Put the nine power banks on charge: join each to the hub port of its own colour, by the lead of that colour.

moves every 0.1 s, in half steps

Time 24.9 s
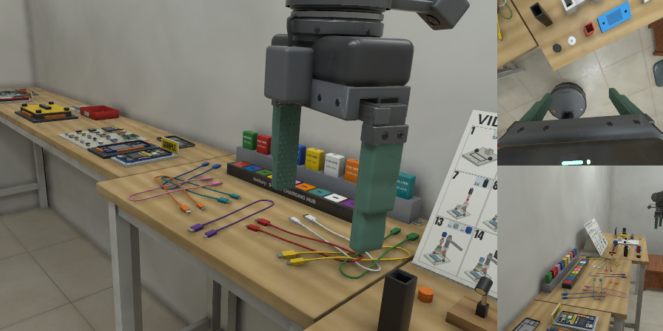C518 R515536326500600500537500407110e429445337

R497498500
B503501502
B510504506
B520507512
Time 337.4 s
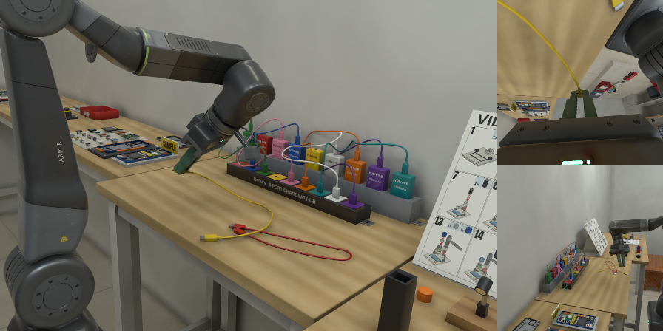C518 R468572463441576527458500409011e425494407

hold
hold
hold
R507486507504500493500
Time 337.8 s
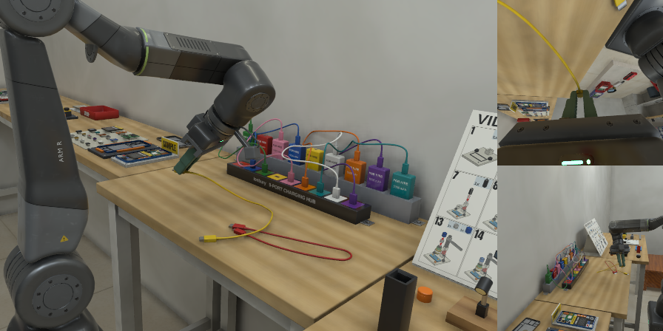C518 R468572463441576527458500409011e425494407

R519474515509498484500
R532474521513494471500
R542480528514492461500
R556482537516490452500
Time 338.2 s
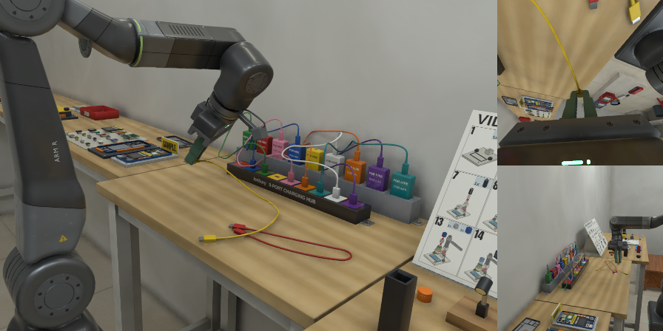C518 R475567468456584532463515408011e422494405

R566484546517486448500
R573486550516482447500
R578488551514482445500
R581488554511480446500
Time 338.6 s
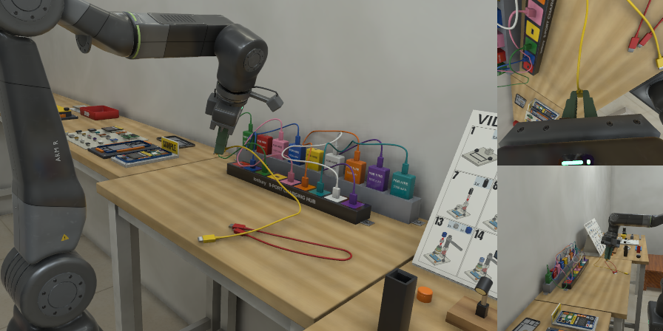C518 R490564478486591538485536408011e422494405

R582490555509478446500
R584492557507478444500
R584492557504478445500
R585492558501476445500
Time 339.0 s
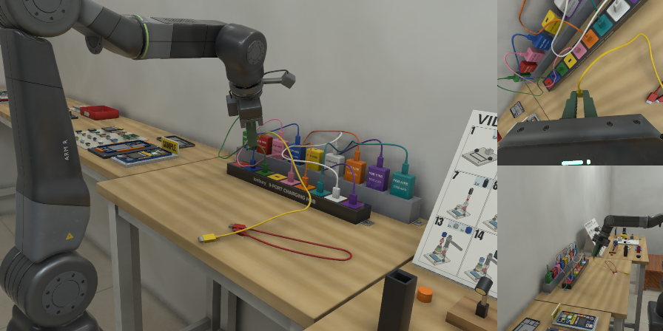C518 R508562490516589543516541410011e426494409

R585492561500474446500
R585494561499474448500
R587496559497474446500
R587500559494474446500
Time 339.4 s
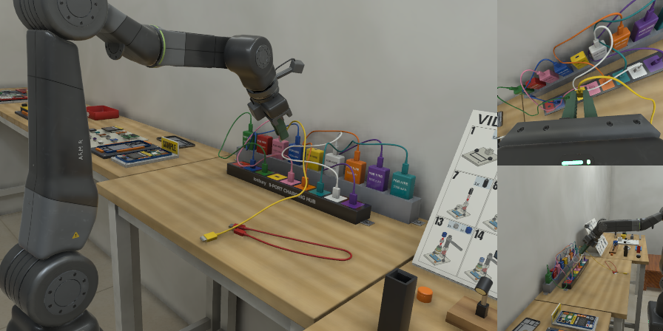C518 R527561504540578547547527416011e433495418

R584502559493474448500
R575506554492476455500
R563510546492480464500
R548516533495490479500
